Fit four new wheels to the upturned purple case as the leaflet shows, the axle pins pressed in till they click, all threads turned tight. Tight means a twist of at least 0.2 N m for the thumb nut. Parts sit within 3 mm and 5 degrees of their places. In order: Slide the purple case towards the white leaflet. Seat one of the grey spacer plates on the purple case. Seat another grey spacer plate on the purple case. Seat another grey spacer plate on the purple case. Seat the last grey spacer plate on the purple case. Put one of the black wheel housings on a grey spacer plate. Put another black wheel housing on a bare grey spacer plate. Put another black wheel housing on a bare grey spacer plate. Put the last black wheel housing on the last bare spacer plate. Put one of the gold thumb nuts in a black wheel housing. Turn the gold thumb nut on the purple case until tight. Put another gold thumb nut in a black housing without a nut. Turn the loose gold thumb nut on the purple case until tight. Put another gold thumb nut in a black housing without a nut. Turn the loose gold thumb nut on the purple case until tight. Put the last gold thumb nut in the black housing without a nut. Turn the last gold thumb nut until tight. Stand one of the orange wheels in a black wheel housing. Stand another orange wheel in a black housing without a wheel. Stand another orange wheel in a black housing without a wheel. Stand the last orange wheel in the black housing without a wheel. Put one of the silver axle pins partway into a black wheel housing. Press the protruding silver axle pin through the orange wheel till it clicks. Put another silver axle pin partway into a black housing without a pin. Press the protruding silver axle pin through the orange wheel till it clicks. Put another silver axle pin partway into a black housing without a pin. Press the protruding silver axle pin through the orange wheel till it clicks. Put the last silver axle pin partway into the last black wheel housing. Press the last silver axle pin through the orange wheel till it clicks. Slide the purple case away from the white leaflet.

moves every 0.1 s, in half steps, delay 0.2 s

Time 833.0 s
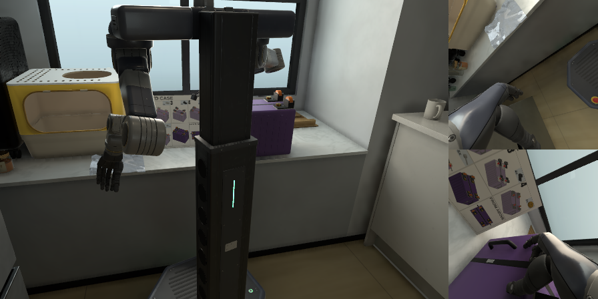C524 R505619641548587512476500597055t519499625i517595625m507544574r490540566l478539560e561546601 L408642483499586449547456424096t515512623i521394624m504394625r487393622l472396602e455567422

R560500513t492500499i496498500e540484479
R558498513t495500499i498497500e536486479
R554498511t498506501i500493501m500500499r500500499l501500499e532484481
R550498511t498510501i500490501m500500497r500500497l501500497e528490481
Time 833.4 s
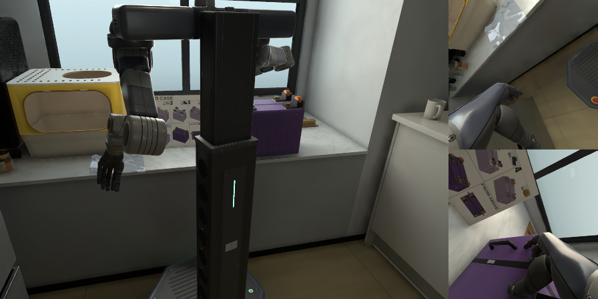C524 R517619644548587512477500597056t516498624i515594625m507544574r490540566l478539560e569543596 L408642483499586449547456424096t515512623i521394624m504394625r487393622l472396602e455567422

R540498507t499507501i500493501e522492484
R534500507t497503500i499497500m500500497r500500497l500500497
R526500505t497499500i499500500m500500497r500500497
R522500504t497498500i499501500r500501498l500501498
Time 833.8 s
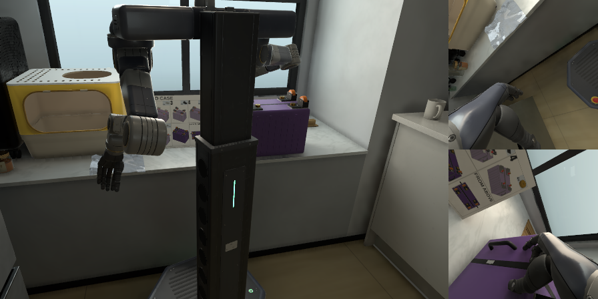C524 R522619645548587512476500597048t518504625i517590626m507544571r490540563l479539557e574541593 L408642483499586449547456424096t515512623i521394624m504394625r487393622l472396602e455568422

Ri499502500m499500500r500501500l500501500
Rt496498499i498502499m500500502l500500501
Rt496497499i498503499r500500502
Rm500500502l500499501
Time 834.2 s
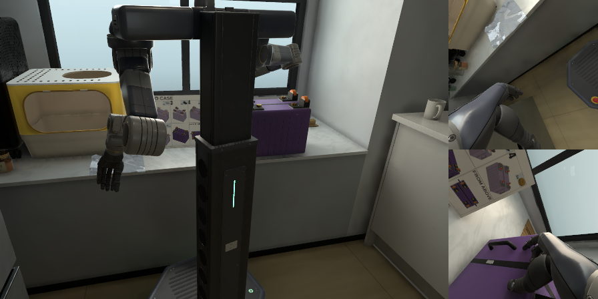C524 R523619645548587512476500597048t519504625i517590626m506544570r490541562l478540556e574541593 L408642483499586449547456424096t515512623i521394624m504394625r487393622l472396602e455568422

Rr500500502l501500501
Rm500500501l501500501
Rm500500501
Rl500500501
Rt496497500m500500501
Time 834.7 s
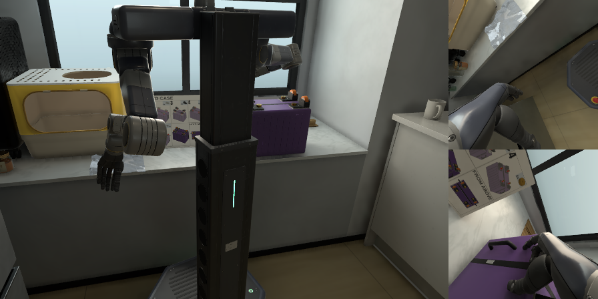C524 R523619645548587512476500597049t519503625i517590626m506544572r490541564l479539558e574541593 L408642483499586449547456424096t515512623i521394624m504394625r487393622l472396602e455568422

R510498500
R506492500i498503500r500499501
R498476498
R492458498
R490440496t498502500i499498500e494464508
R488430490500500498500t499506500i500493500m500500499r500501498l500500499
